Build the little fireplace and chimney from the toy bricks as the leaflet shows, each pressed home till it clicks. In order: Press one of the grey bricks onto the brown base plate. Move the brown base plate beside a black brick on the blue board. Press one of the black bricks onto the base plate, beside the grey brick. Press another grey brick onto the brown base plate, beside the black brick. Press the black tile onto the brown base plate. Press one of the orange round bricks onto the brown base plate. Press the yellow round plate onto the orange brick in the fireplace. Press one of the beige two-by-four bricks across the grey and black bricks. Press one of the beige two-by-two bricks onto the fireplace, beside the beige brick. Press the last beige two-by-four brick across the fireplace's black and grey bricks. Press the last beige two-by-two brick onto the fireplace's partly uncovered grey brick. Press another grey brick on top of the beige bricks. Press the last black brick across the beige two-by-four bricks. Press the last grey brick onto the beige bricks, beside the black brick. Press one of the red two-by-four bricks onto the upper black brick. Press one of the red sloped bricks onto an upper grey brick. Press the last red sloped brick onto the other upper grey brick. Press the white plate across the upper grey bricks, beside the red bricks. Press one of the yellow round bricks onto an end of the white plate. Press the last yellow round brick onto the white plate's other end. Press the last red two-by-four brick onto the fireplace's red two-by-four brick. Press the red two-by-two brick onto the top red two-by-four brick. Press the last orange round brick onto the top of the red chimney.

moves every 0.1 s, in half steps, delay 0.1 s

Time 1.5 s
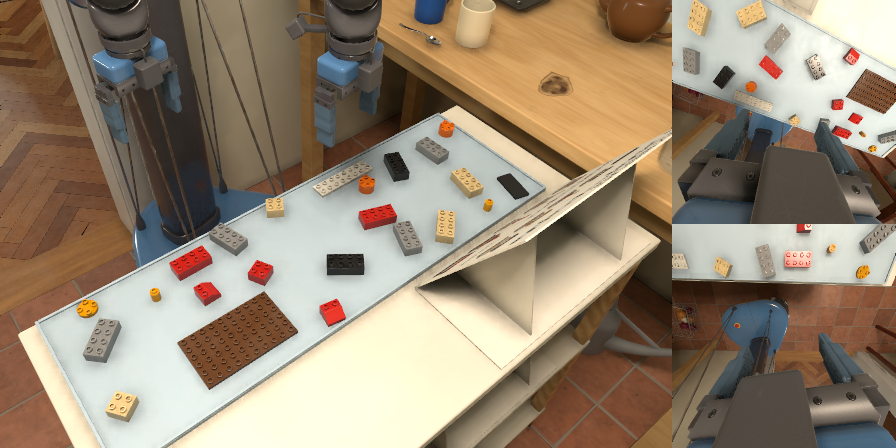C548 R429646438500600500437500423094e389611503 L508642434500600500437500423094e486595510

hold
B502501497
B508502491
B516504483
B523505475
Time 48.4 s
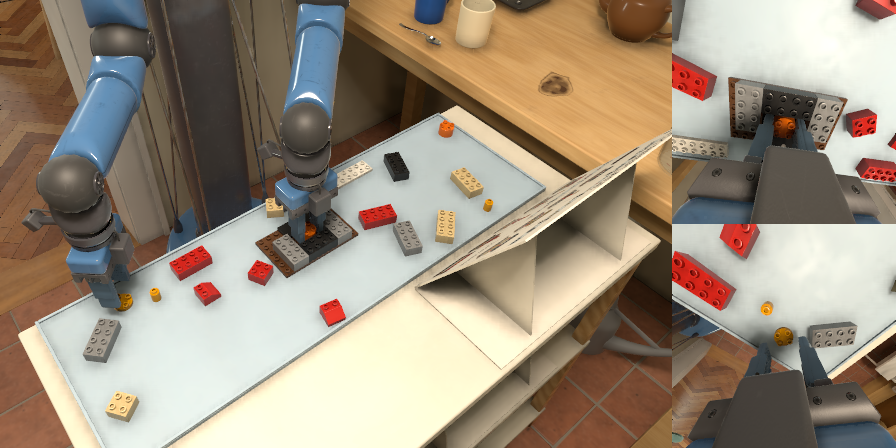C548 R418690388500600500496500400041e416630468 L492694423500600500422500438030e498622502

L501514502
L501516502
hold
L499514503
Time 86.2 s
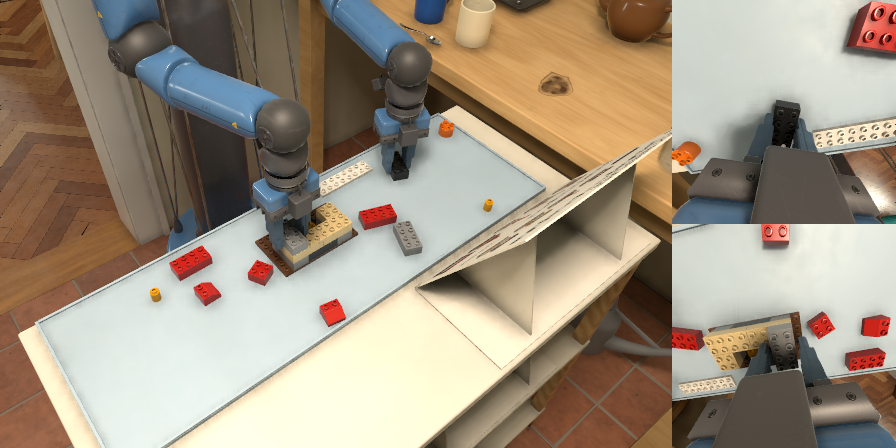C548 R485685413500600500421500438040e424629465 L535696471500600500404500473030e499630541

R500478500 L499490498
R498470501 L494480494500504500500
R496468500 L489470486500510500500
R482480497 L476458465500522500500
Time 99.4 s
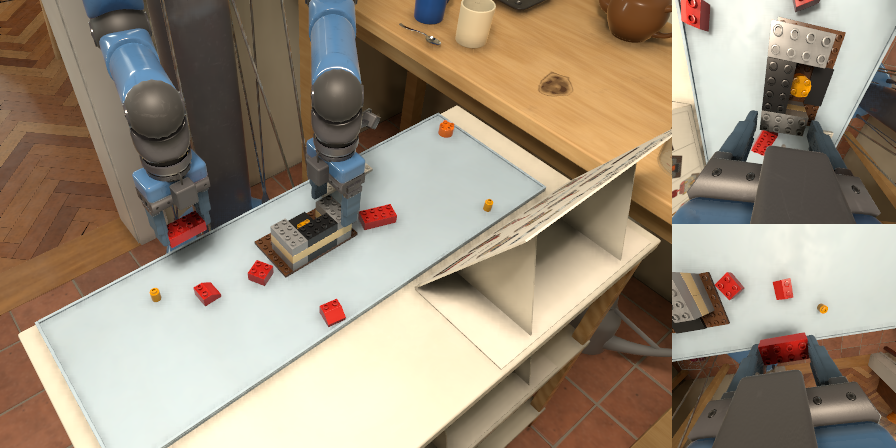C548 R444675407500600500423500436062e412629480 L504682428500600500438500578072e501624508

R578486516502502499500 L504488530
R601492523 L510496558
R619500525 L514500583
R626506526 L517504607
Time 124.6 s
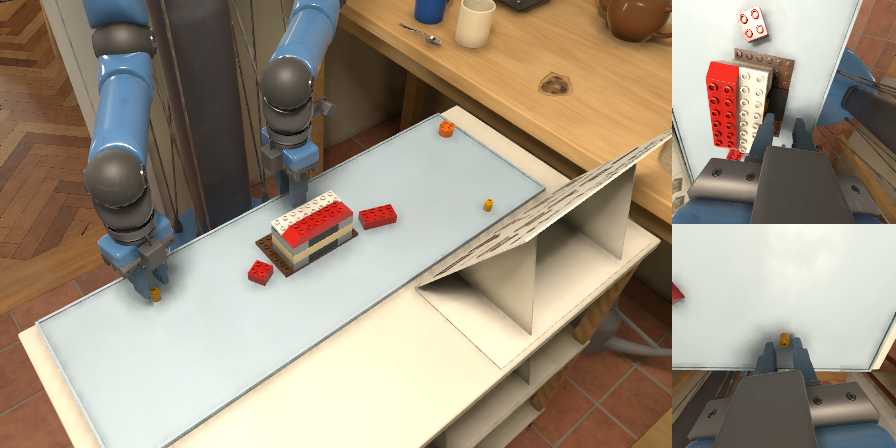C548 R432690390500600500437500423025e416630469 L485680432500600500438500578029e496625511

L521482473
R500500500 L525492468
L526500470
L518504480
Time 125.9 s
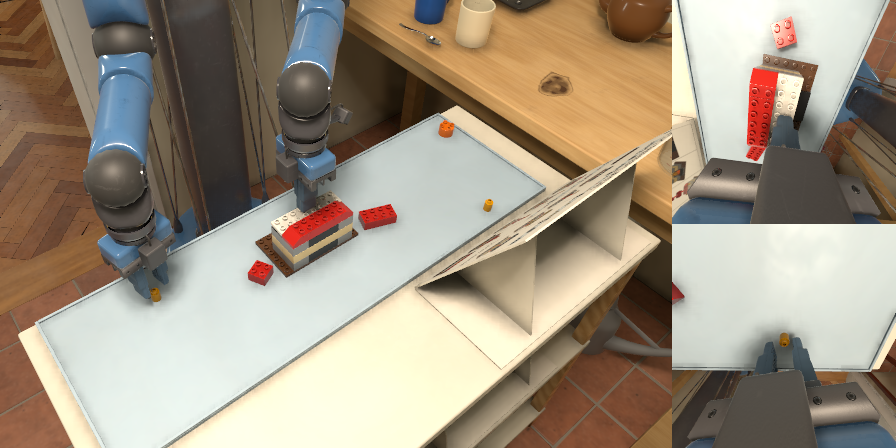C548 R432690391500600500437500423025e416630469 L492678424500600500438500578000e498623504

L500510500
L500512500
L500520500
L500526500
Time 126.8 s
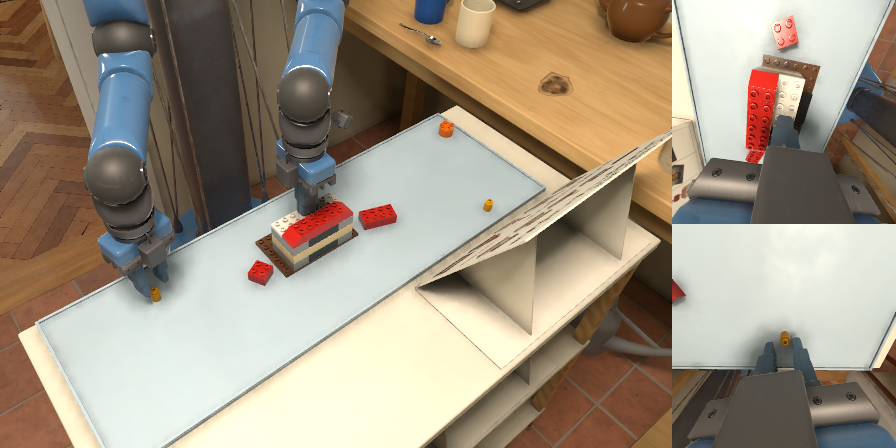C548 R431690391500600499437500423025e416629469 L492680424500600500438500578000e498622503

R501522494 L500528500
R501526494
R501526494
R501518494
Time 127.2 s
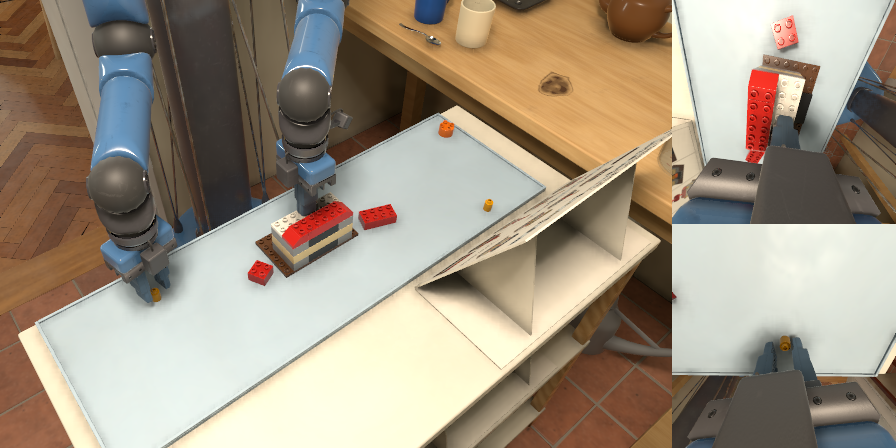C548 R431694391500600500437500423025e416630469 L492680424500600500438500578000e498622503

R502510496500500500475
hold
hold
R500502496
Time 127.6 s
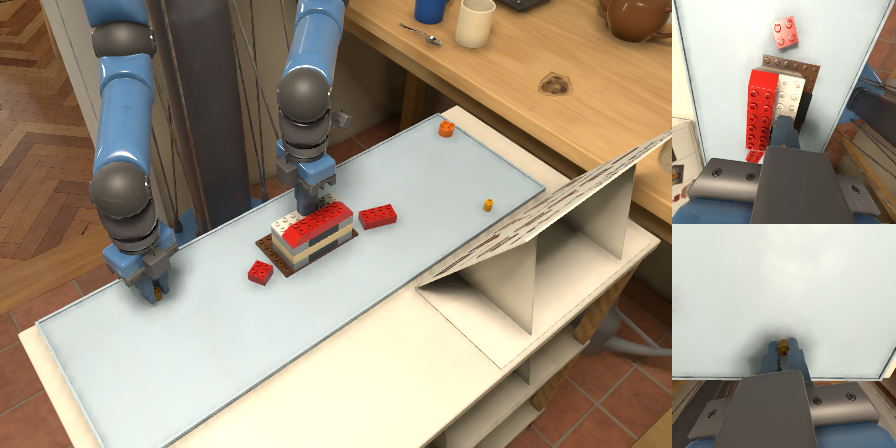C548 R432696391500600499437499423015e416630469 L492680424500600500438500578000e498622503

R500500496 L500526500
R501494494 L500516500
R505486497 L500504500
R516470507502506499500 L500482500
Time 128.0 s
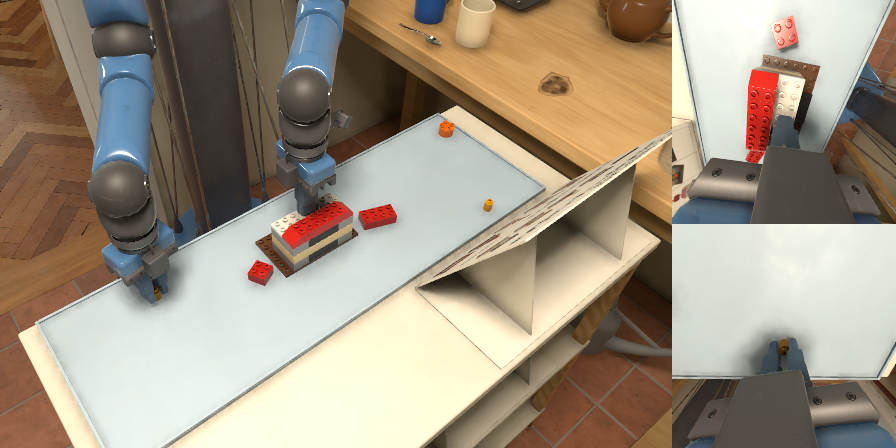C548 R432695391500600499437499423014e416630469 L492680424500600500438500578000e498622503

R532454518502514499500 L501462502
R555436532500524500500 L510464505497494499500
R575426545500534500500 L524480509500486500525
R592430554502542499500 L547494516500472500500
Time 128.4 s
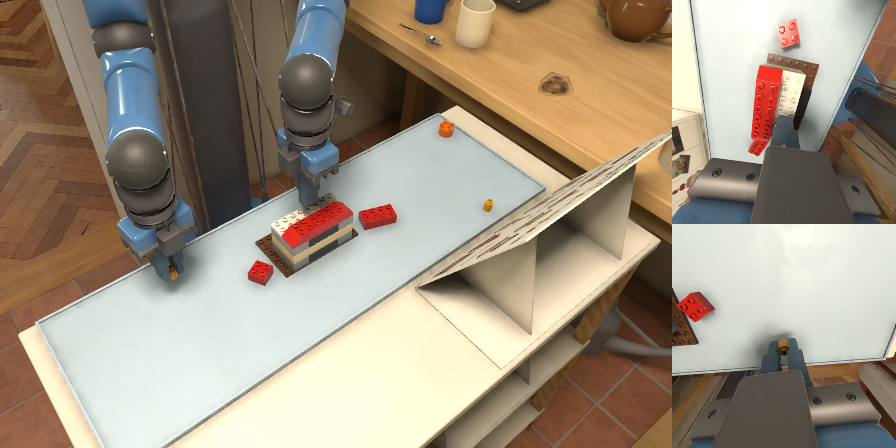C548 R441683395500600499426499433014e416630471 L493674424500600500435500576000e498623504

R603440556502546499500 L570500518500458500500
R607456559502546499500 L591502522500446500500
R606472557502546499500 L605500525500436500500
R592488551502542499500 L610500531500432500500
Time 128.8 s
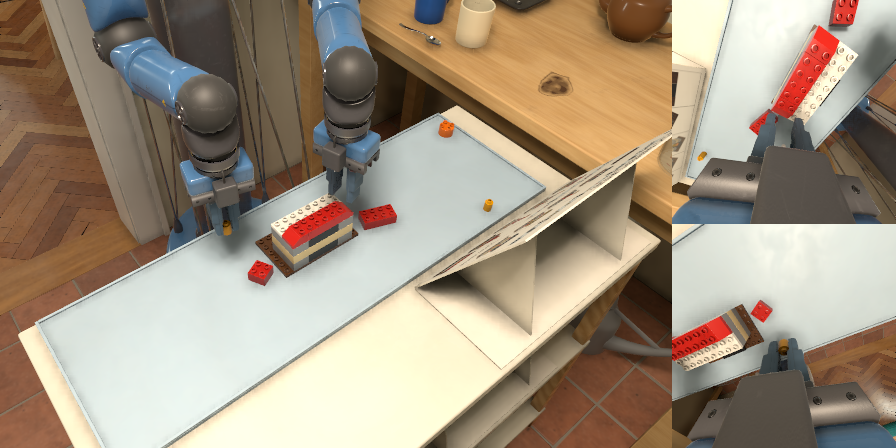C548 R464671408499600499408499462014e416630471 L511673428500600500413500549025e502624507

R576502543502534499500 L610500531500432500500
R552510531501524497500 L609500529502434499500
R532514518501516497500 L611502528502434499500
R516510507 L611506528499434498500
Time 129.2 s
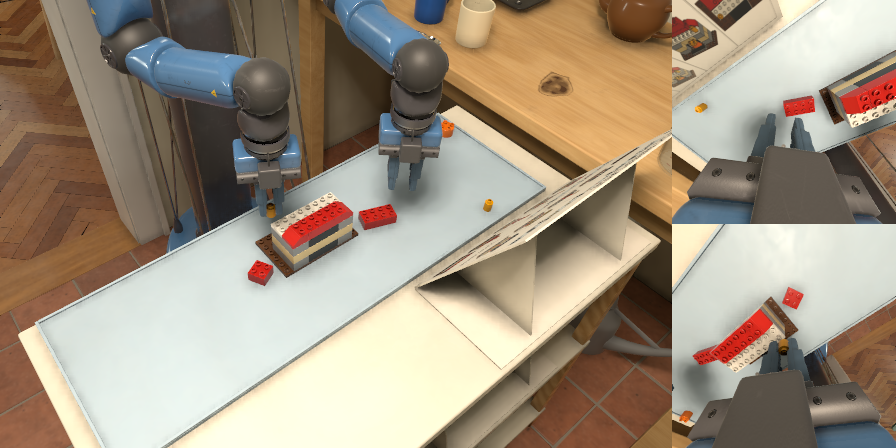C548 R479672416500600500401500484014e420629468 L536673434499600500400499498025e509624509

L609514529499434498500
R500502500 L609532529502432499500
L607548528502434499500
L596556526499444498500
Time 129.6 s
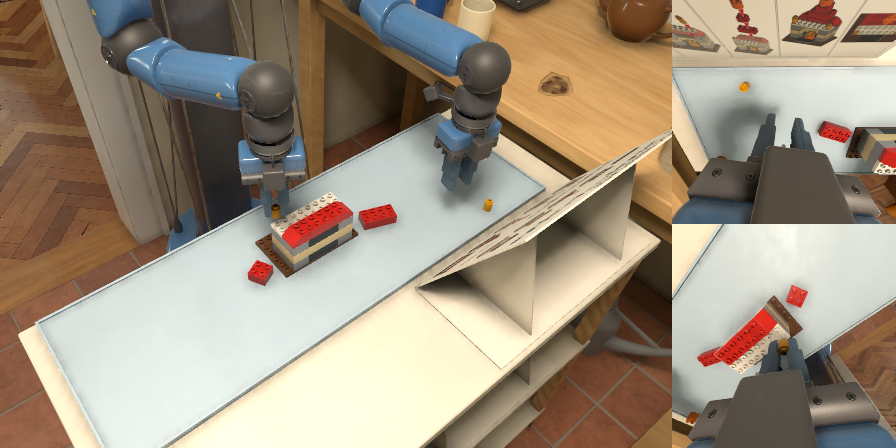C548 R480673416500600500401500486014e420629467 L558677440499600500411499454025e518623509

L578556520499454498500
L553542514502468499500
L530524507499482498500
L513510502499492498500
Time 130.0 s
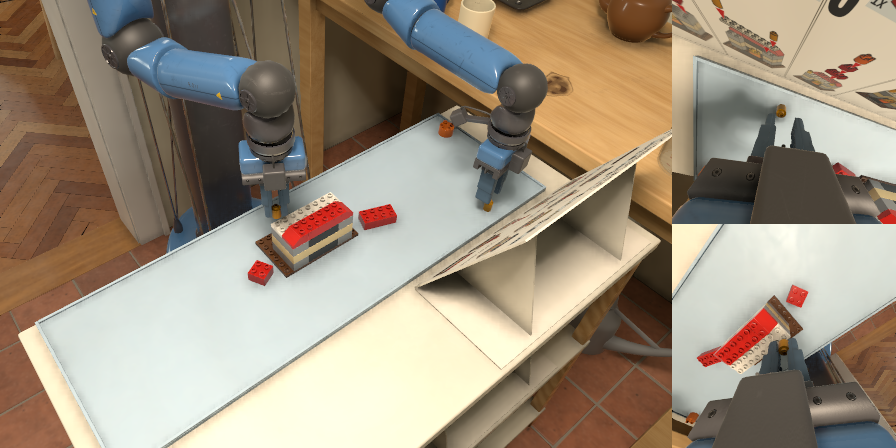C548 R480673416500600500401500486014e420629467 L576689444499600500435500424025e526620506

L503504501
hold
hold
hold
R500508500
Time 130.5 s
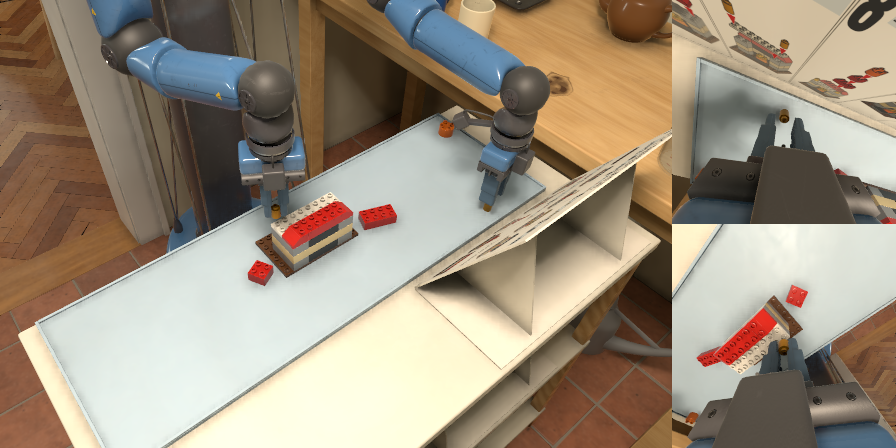C548 R480673416500600500401500486014e420629467 L577690444500600500436500423025e527619506

R498514501
R499516503
R501516502
R500514500
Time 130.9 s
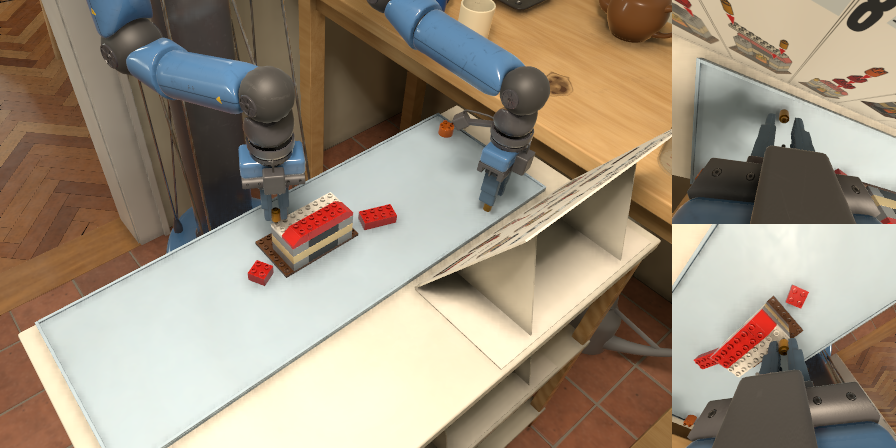C548 R480675416500600500401500486014e420629468 L577690444500600500436500423025e527619506

R500510500
R500506500
R500504500
R498508501
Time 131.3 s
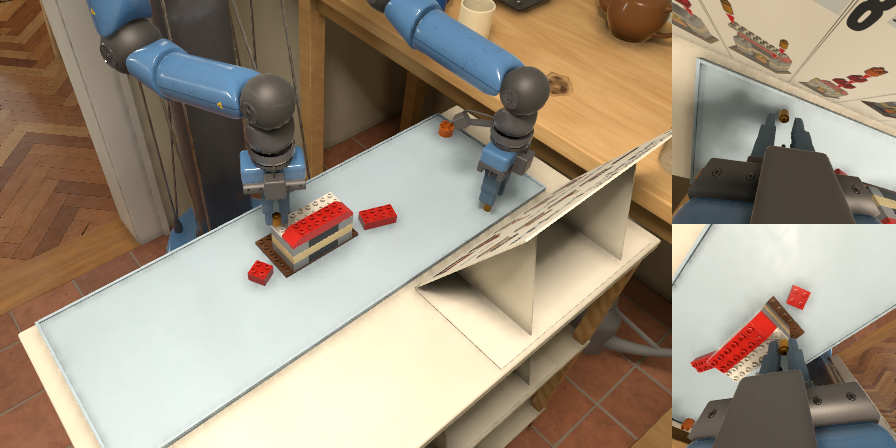C548 R480678416500600500401500486014e419629468 L577690444500600500436500423025e527619506

R498514501
hold
hold
hold
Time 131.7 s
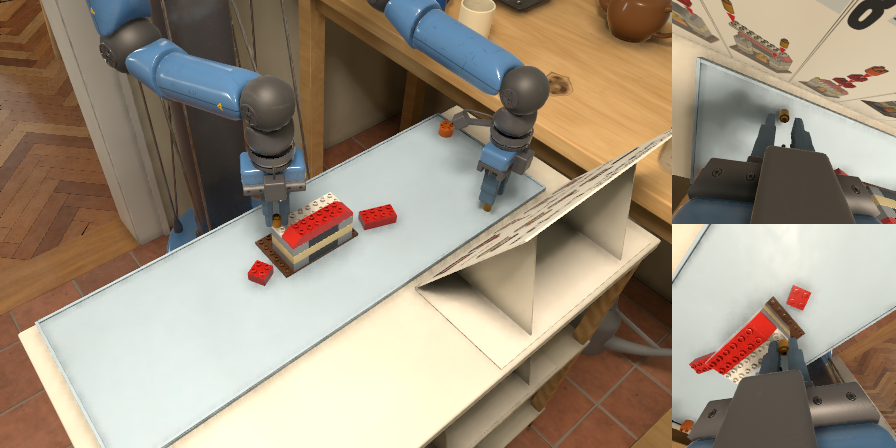C548 R480679417500600500401500486014e419629468 L577690445500600500436500423025e527619506

L499510498
L499522498
L501526497
L502522499
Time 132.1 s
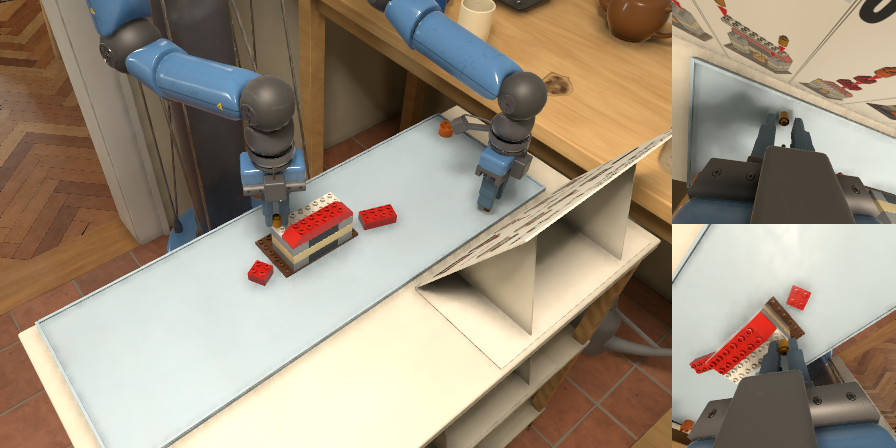C548 R480679417500600500401500486014e419629468 L577694444500600500436500423025e527619505

R498504501 L502514499
R499500503500500500510 L500508500500500500475
hold
hold
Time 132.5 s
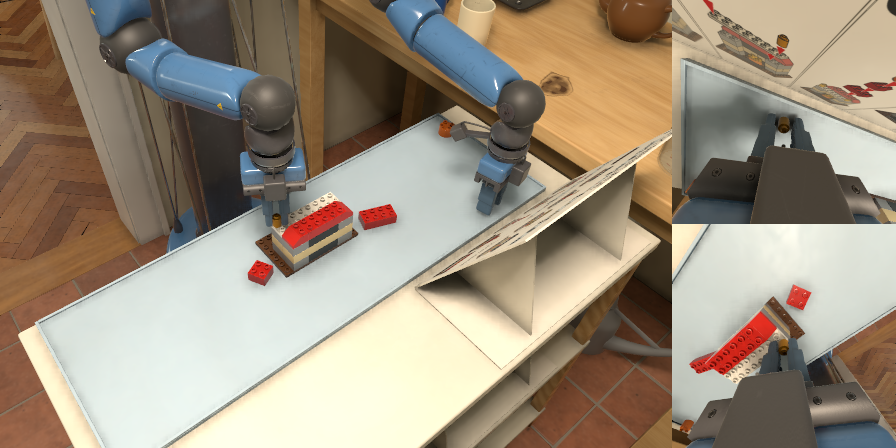C548 R480679417500600500401500486014e419630468 L577697444500600500436500423022e528618504

R498500501
hold
hold
R500496500 L500498500
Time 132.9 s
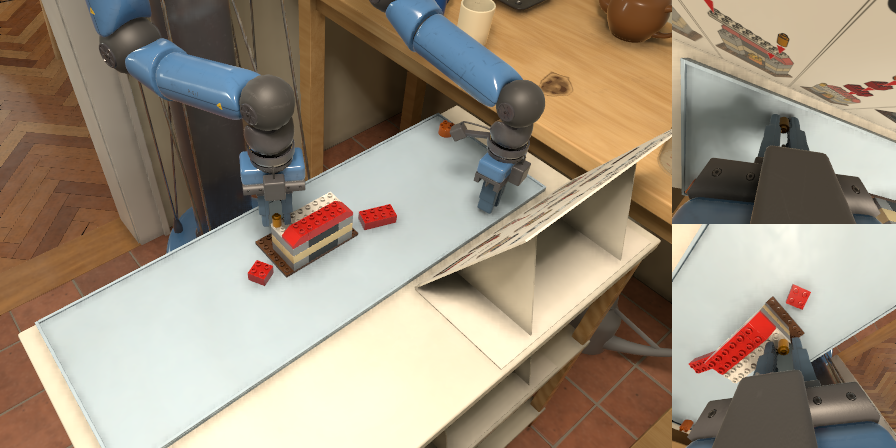C548 R480679417500600500401500486024e419630468 L577696444500600500436500423014e528618504

R500488500 L499488498
R500478500 L494474499500498500500
R500472500 L480450498500496500500
R498474501 L461430494500496500500
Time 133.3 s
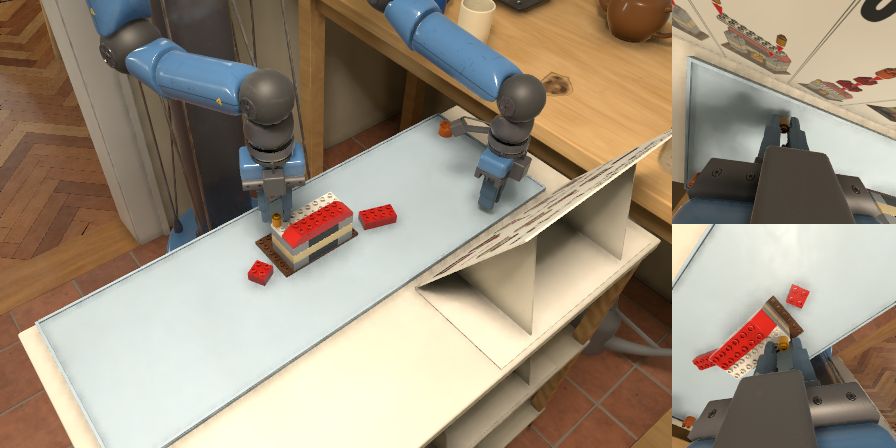C548 R480676417500600500401500486024e419630468 L577694444500600500437500423014e527619505

R488484503 L431418491500492500500
R472494508 L404414486500488500500
R448502515 L382430481501486502500
R425510520 L368454480501484502500
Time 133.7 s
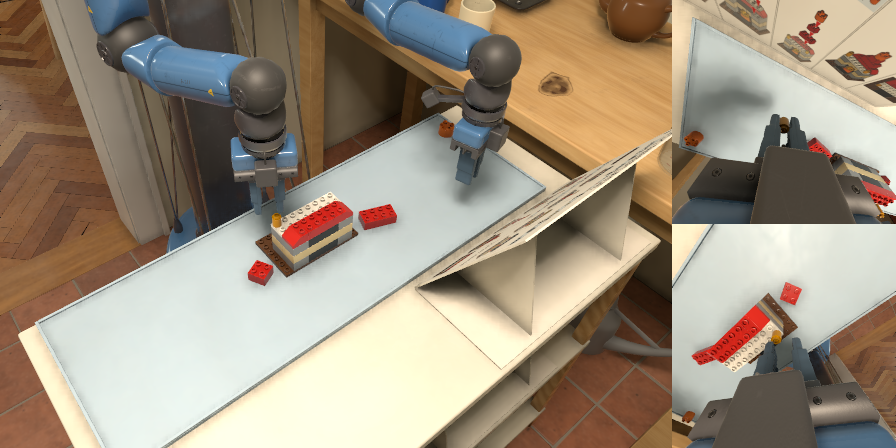C548 R476673418500600500401500486024e418630470 L559674441501600499443500418014e519623510

R403524525 L364476481501484502500
R391538529 L363492479501484502500
R400550529 L364500478501484502500
R416554524499498503500 L370500479499486503500
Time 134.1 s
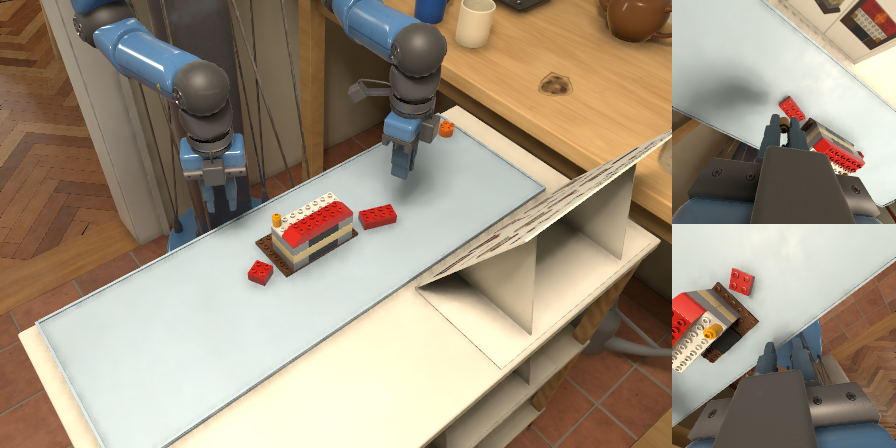C548 R454679424501600500401501486024e405628484 L529670437501600500453500412014e508626513

R442542517 L385504481499486503500
R468526508 L404510486501488502500
R485512502500500500500 L433514490501492502500
L460516492
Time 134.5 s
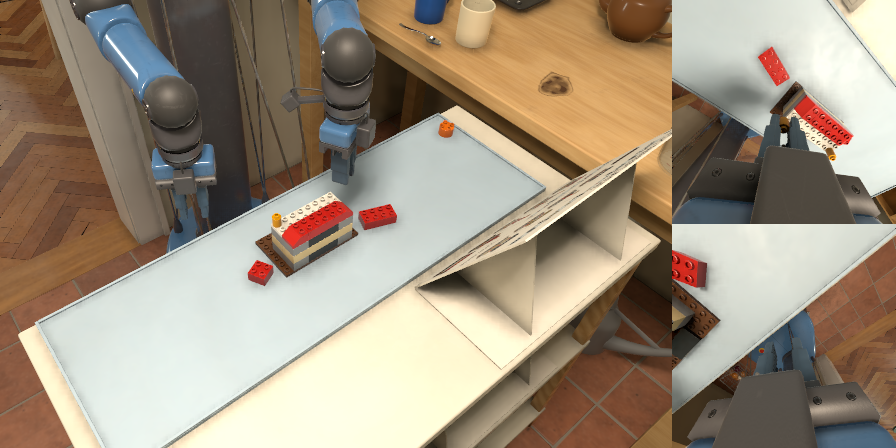C548 R443687428500600500401500485024e401625495 L505671434500600500462501408014e502626513

L481512495498498501500
hold
L501500502
hold
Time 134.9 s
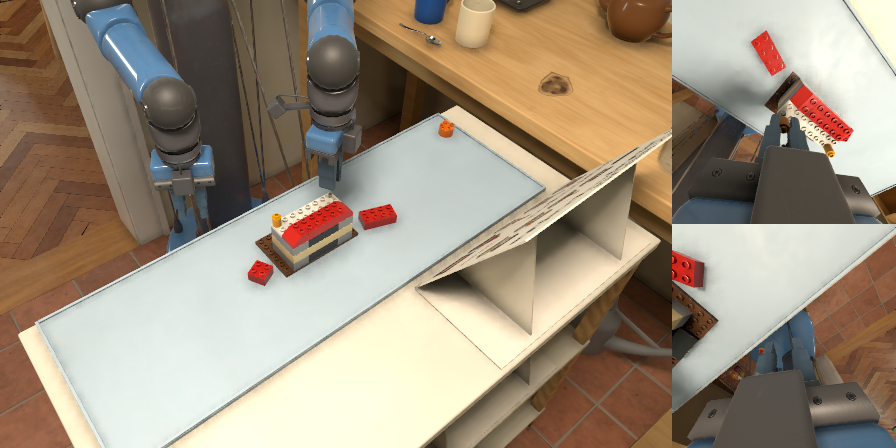C548 R443687427500600500401500485024e401625496 L502673434500600500463500407014e501626513

hold
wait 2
L498508501
L498516501
hold
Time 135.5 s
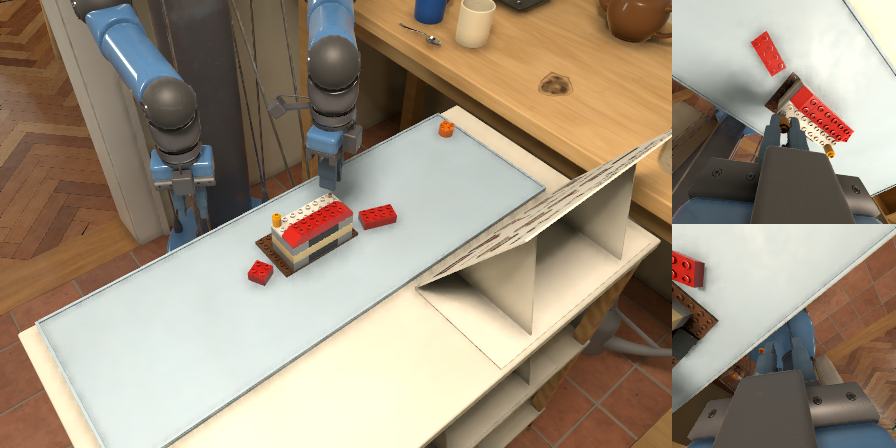C548 R443687427500600500401500485024e401625496 L502673434500600500463500407014e501626513

L500502500
L500506500
L500514500
L500514500
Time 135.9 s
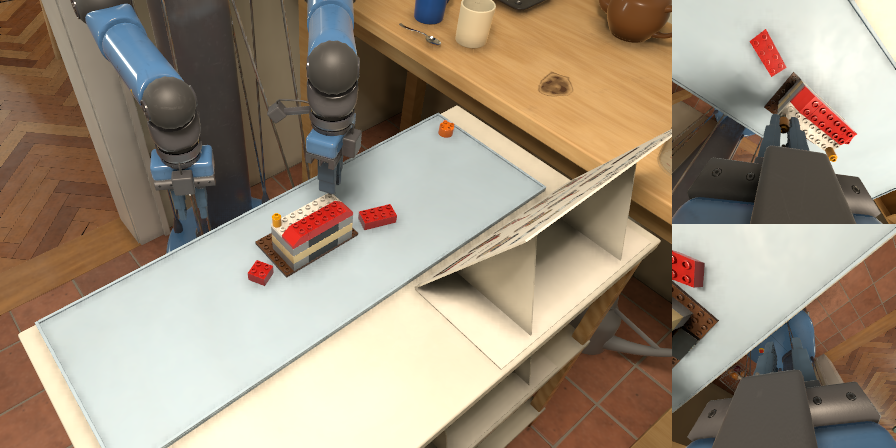C548 R443687427500600500401500485024e401625496 L502675434500600500463500407014e501626513

L500508500
L500504500
L500506500
L500510500
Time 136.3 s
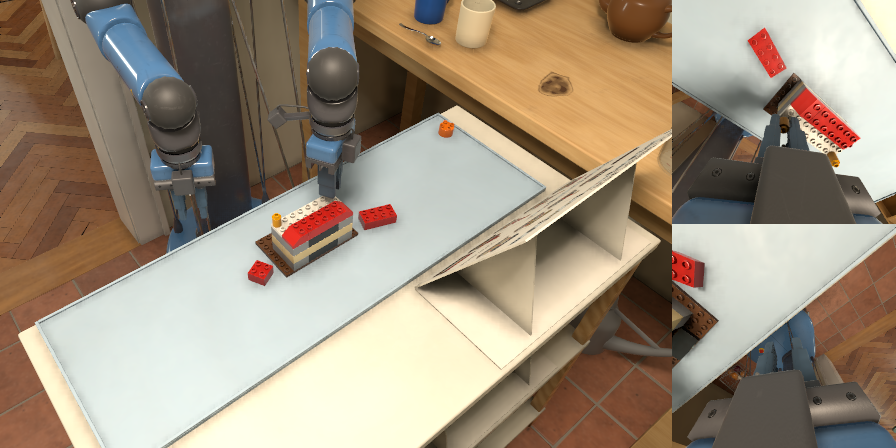C548 R443687427500600500401500485024e401625496 L502678434500600500463500407014e501626514

L500512500
hold
hold
hold
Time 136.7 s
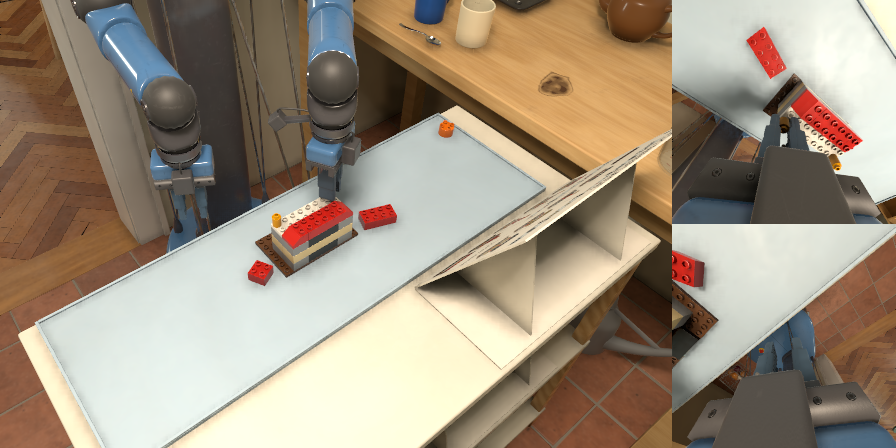C548 R443687428500600500401500485024e401625496 L502679434500600500463500407014e501626513

L499502503
L499500503500500500510
L498500501500500500506
hold
hold
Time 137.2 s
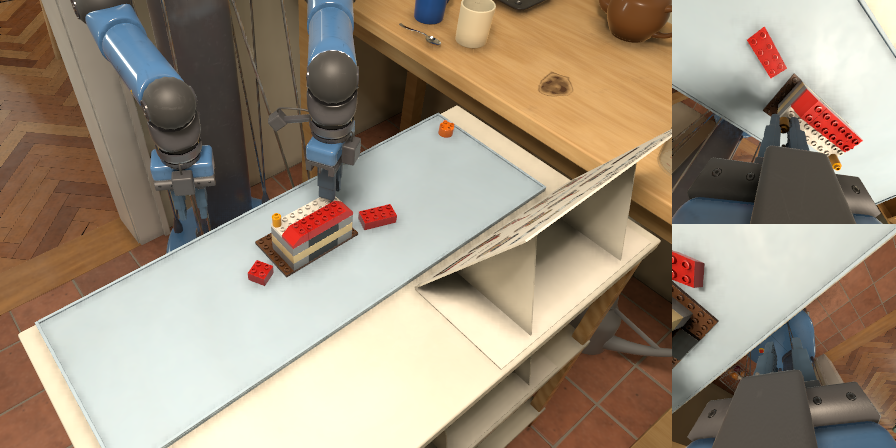C548 R443687427500600500401500485024e401625496 L502679434500600500463500407014e501626514

hold
L500498500
L500496500
L500488500
